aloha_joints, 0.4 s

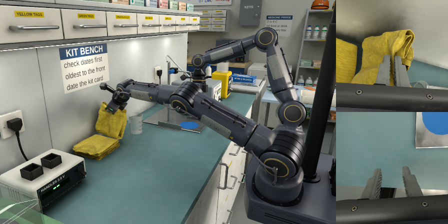R joints -10 26 -7 87 -7 72 4, 484 -194 165, -6 17 -98, 3 -98 -17, 34. L joints -9 70 7 29 -14 36 21, 838 50 166, 72 -32 -62, 3 -88 48, 6. Torso joints 528. Base. Camera 54 953 567, 44 -84 -33, -89 -46 1
[-0.150, 1.216, 0.130, 0.500, -0.240, 0.629, 0.369, 0.05, -0.172, 0.454, -0.129, 1.511, -0.124, 1.251, 0.069, 0.31, 0.528, 0.000, 0.000, 0.000]

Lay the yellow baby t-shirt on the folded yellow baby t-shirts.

[-0.111, 1.209, 0.174, 0.550, -0.208, 0.571, 0.343, 0.07, -0.173, 0.454, -0.129, 1.511, -0.124, 1.251, 0.069, 0.31, 0.528, 0.000, 0.000, 0.000]
